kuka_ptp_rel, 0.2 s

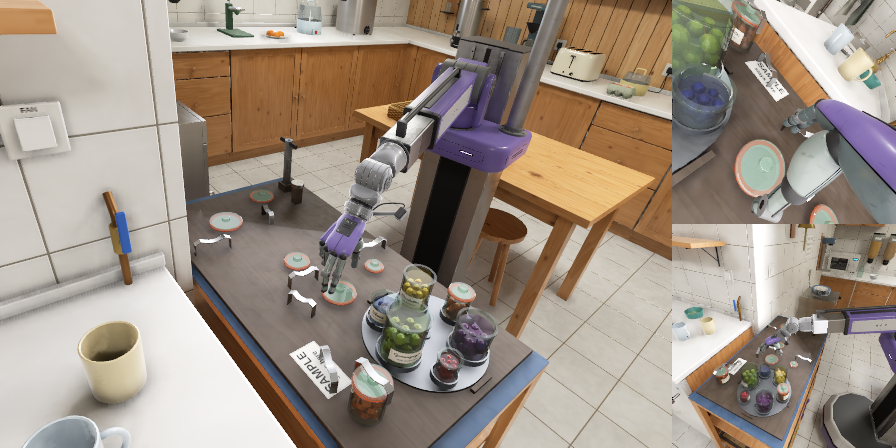R joints -9 80 130 -2 -43 3, 753 122 74, 0 0 -100, 99 12 0, 93, tips 15 -9 122, 24 103 119, 7 104 123, -9 31 78, -18 32 70. Torso joints 702. Base. Camera 1367 521 674, -69 -49 -54, -63 77 11

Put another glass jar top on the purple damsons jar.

PTP_REL {A1 -0.03, A2 -1.04, A3 1.6, A4 -0.07, A5 1.04, A6 0.10}
SET_thumb({thumb_x 0.0, thumb_y 3.7, thumb_z 0.5})
SET_index({index_x 0.0, index_y -1.1, index_z 0.4})
SET_middle({middle_x 0.0, middle_y -2.2, middle_z 0.0})
